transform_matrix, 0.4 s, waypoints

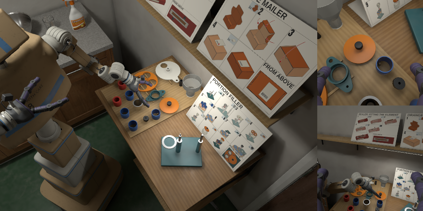R 284 -25 603, 18 98 -7, 98 -18 1, 126, tips 0 -74 146, 0 74 147. L 417 401 162, 61 25 -75, 37 -93 0, 126, tips 0 72 146, 0 -71 147. Base. Camera 858 -338 1289, -26 51 -82, 89 46 0
right matrix: 0.001 0.984 0.176 0.284 0.072 -0.176 0.982 -0.025 0.997 0.011 -0.071 0.603; gripper: 0.126; thumb: 0.000 -0.074 0.146; index: 0.000 0.074 0.147
left matrix: 0.697 0.374 0.611 0.417 0.280 -0.927 0.248 0.401 0.660 -0.001 -0.751 0.162; gripper: 0.126; thumb: 0.000 0.072 0.146; index: 0.000 -0.071 0.147
base: 0.000 0.000 0.000

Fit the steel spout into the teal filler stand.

right matrix: 0.000 0.984 0.176 0.283 0.072 -0.176 0.982 -0.026 0.997 0.012 -0.071 0.603
left matrix: 0.736 0.440 0.514 0.368 0.359 -0.898 0.254 0.387 0.574 -0.002 -0.819 0.138; gripper: 0.093; thumb: 0.000 0.057 0.146; index: 0.000 -0.051 0.147
